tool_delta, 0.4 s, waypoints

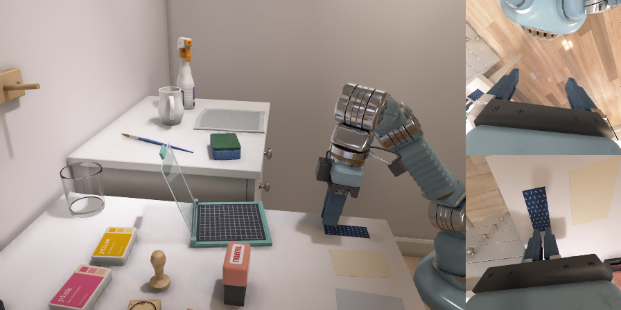R 197 398 616, -11 99 1, -12 0 -99, 10. L 578 274 533, 0 100 0, 61 0 -79, 94. Camera 1179, 1 40 92, 100 -2 0

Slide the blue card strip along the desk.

R505500508500504501500 L500500500500500500500
